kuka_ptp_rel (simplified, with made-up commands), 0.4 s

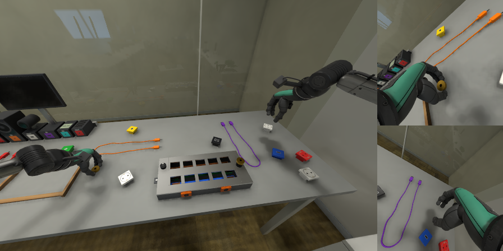R joints 95 59 -77 91 68 -67 34, 628 -297 989, 1 1 -100, 100 0 1, 33, tips 15 23 125, 24 71 125, 7 71 125, -10 40 66, -21 39 60. L joints 74 100 -89 119 51 -40 52, 432 439 817, -1 -1 -100, -98 -21 1, 28, tips 15 -25 124, 24 -68 125, 7 -68 125, -9 -41 66, -21 -39 59. Torso joints 218. Base. Head 5 29. Camera 160 9 1281, 79 8 -61, 9 -100 -1

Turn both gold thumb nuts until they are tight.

R: GRIP(33.1)
L: PTP_REL {A1 0.19, A2 0.36, A3 0.57, A4 0.33, A5 0.85, A6 -0.51, A7 -0.67}
L: GRIP(5.9)
L: SET_thumb({thumb_x 2.3, thumb_y -19.8, thumb_z -6.3})
L: SET_index({index_x -1.5, index_y 10.8, index_z -2.9})
L: SET_middle({middle_x -1.0, middle_y 11.3, middle_z -4.2})
L: SET_ring({ring_x -1.0, ring_y 0.0, ring_z -2.1})
L: SET_little({little_x 0.3, little_y -0.6, little_z -2.4})
